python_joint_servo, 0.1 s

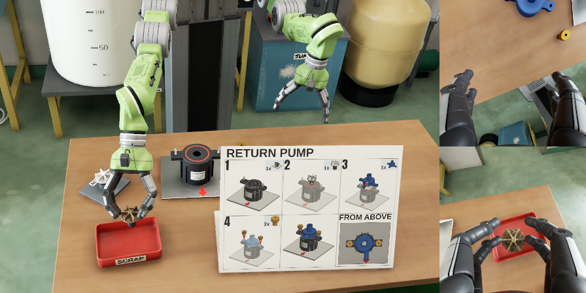R joints 21 32 48 19 19 -70 110, 762 -460 982, 59 -23 -77, -37 -93 -1, 40, tips 18 -28 146, 18 28 147, -18 29 147, -18 -28 146. L joints -9 -9 86 38 68 -149 128, 521 101 986, 2 -11 -99, -57 -82 8, 126, tips 18 74 147, 18 -74 147, -18 -74 147, -18 74 147. Torso joints 719. Base. Camera 1517 -556 1833, -70 29 -65, 33 94 5
right.servo_j([0.368, 0.557, 0.832, 0.337, 0.336, -1.216, 1.916])
right.gripper.move(0.040)
right.move_thumb(0.018, -0.028, 0.146)
right.move_index(0.018, 0.028, 0.147)
right.move_middle(-0.018, 0.029, 0.147)
right.move_ring(-0.018, -0.028, 0.146)
left.servo_j([-0.155, -0.151, 1.502, 0.669, 1.183, -2.604, 2.240])
left.gripper.move(0.126)
left.move_thumb(0.018, 0.074, 0.147)
left.move_index(0.018, -0.074, 0.147)
left.move_middle(-0.018, -0.074, 0.147)
left.move_ring(-0.018, 0.074, 0.147)
torso.move(0.719)
base.move(0.000, 0.000, 0.000)

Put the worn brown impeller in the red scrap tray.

right.servo_j([0.382, 0.644, 0.719, 0.306, 0.320, -1.136, 1.873])
right.move_middle(-0.018, 0.022, 0.146)
right.move_ring(-0.018, -0.022, 0.145)
left.servo_j([-0.155, -0.151, 1.503, 0.668, 1.185, -2.606, 2.241])
